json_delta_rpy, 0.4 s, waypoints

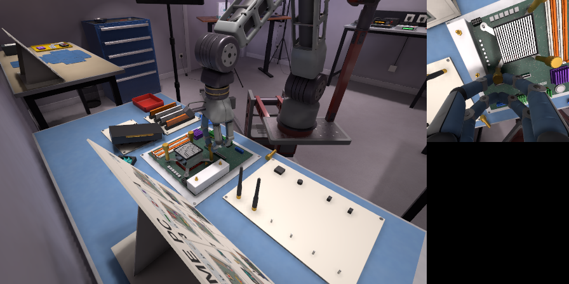R 665 -363 75, 1 0 -100, -88 -47 -1, 11, tips 17 -13 146, 18 14 146, -18 6 143, -18 -5 143. Base. Camera 1159 -365 439, -81 -1 -59, -1 100 -1

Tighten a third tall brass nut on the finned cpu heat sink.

{"arm": {"position": {"x": 1.9, "y": -1.3, "z": 0.0}, "rotation": {"roll": -0.4, "pitch": -0.3, "yaw": -3.5}, "grip": 0.00, "thumb": {"thumb_x": 1.3, "thumb_y": 20.2, "thumb_z": -9.9}, "index": {"index_x": -2.0, "index_y": -28.0, "index_z": -15.0}, "middle": {"middle_x": 0.0, "middle_y": -18.4, "middle_z": -10.3}, "ring": {"ring_x": 0.0, "ring_y": 19.4, "ring_z": -10.9}}}
